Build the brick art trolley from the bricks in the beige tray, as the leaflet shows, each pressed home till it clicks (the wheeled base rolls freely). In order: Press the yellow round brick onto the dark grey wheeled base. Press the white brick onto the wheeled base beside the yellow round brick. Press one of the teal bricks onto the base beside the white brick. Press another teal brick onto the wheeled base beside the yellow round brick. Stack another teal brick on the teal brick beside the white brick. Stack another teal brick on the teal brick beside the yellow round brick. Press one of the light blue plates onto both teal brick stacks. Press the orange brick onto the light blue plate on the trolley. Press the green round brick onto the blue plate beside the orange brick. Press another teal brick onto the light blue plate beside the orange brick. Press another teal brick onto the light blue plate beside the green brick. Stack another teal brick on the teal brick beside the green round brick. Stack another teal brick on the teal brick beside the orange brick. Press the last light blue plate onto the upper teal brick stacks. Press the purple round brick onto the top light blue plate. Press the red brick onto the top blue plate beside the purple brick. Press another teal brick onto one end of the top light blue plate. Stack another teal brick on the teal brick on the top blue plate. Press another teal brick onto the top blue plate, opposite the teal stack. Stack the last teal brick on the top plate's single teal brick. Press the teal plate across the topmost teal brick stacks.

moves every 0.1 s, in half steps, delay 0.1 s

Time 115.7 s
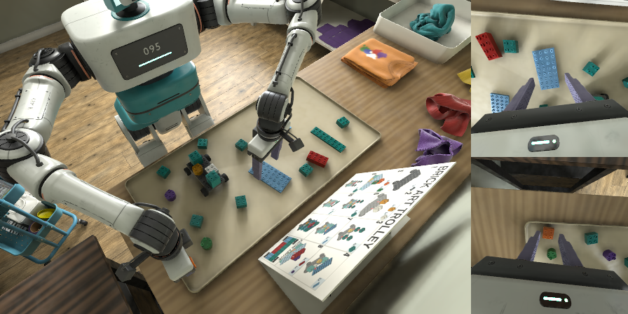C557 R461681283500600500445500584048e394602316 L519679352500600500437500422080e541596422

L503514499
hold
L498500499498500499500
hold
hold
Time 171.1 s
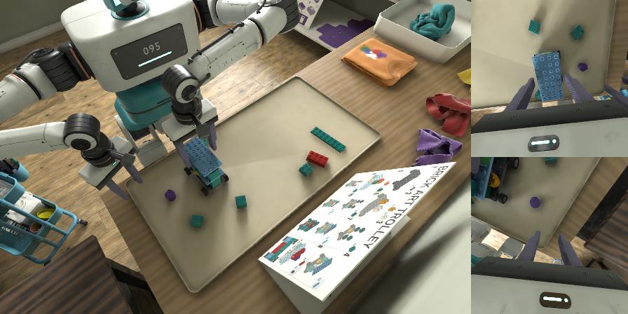C557 R418671331500600500450500414048e344602320 L469660352500600500422500437080e523585404

L500500500500500500460
L500500500500500500490
L500500500500500500490
L500500500500500500490
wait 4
L500498500
L500496500
hold
L501498498
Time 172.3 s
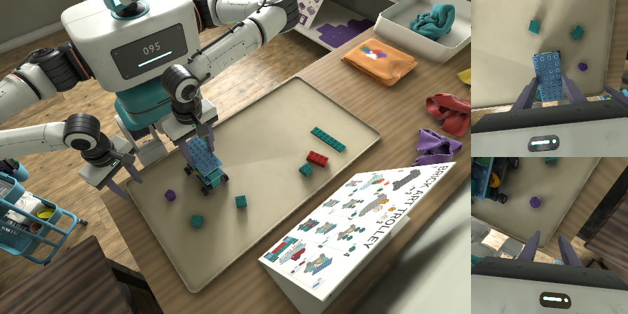C557 R418671331500600500450500414048e344602320 L469660352500600500422500437063e523585404

hold
hold
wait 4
L500502500
L500504500
L500508500
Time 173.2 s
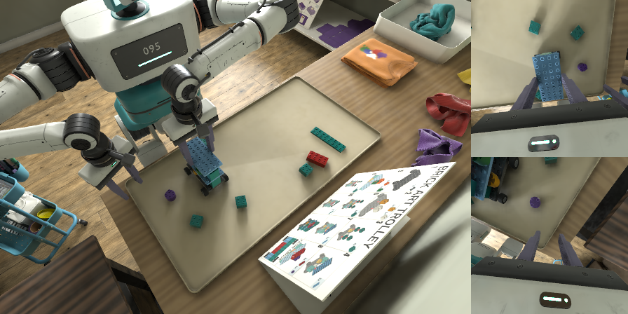C557 R418671331500600500450500414048e344602320 L469660352500600500422500437063e523585404

L500518500
L500526500
L500532500
L500532500
L500524500
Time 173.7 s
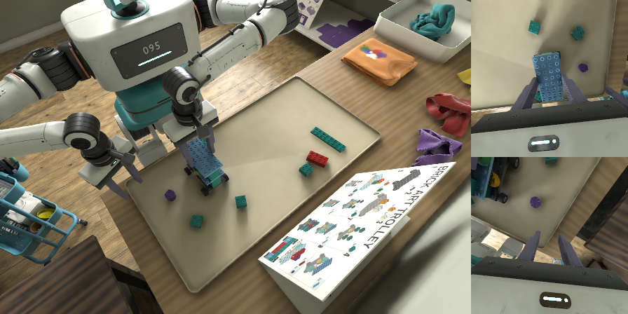C557 R418671332500600500450500414048e344602320 L469661352500600499422500437063e523586403

L499520502
L499518502
hold
hold
hold
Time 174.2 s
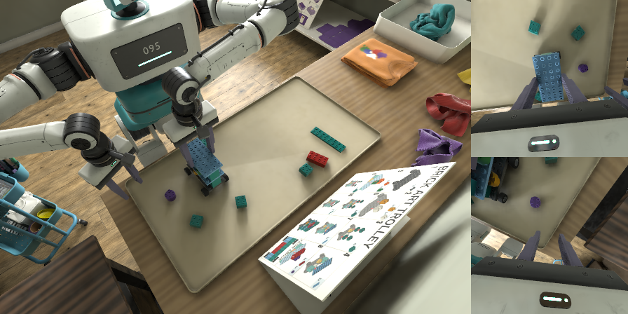C557 R418671332500600500450500414048e344602320 L469662352500600499422500437063e523586403

hold
hold
L500510500502500501517
L499502502e497494501
hold
L500500500
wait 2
